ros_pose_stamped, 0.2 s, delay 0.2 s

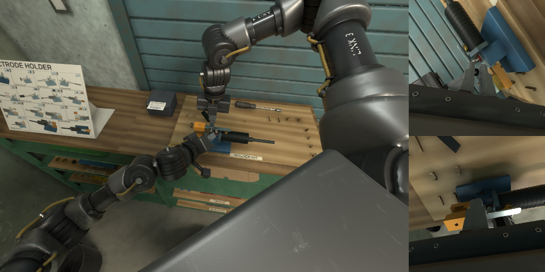R 487 -288 116, 0 1 -100, -63 -78 -1, 0. L 429 -243 110, 38 -83 -41, 45 55 -71, 9. Base. Head -30 52. Camera 115 -37 593, 54 -31 -79, -50 -87 0
right_pose: {position: {x: 0.4870, y: -0.2881, z: 0.1156}, orientation: {x: -0.943, y: 0.332, z: -0.001, w: 0.003}}
right_gripper: {position: 0.0000}
left_pose: {position: {x: 0.4286, y: -0.2434, z: 0.1102}, orientation: {x: 0.108, y: 0.831, z: -0.462, w: 0.290}}
left_gripper: {position: 0.0094}
base: {forward: 0.0000, left: 0.0000, turn_left: 0.000}
head: {pan: -0.523, tilt: 0.905}

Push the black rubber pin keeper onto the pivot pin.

right_pose: {position: {x: 0.4866, y: -0.2882, z: 0.1159}, orientation: {x: -0.943, y: 0.332, z: -0.001, w: 0.003}}
right_gripper: {position: 0.0004}
left_pose: {position: {x: 0.4324, y: -0.2464, z: 0.1106}, orientation: {x: 0.108, y: 0.831, z: -0.462, w: 0.290}}
left_gripper: {position: 0.0072}
base: {forward: 0.0000, left: 0.0000, turn_left: 0.001}
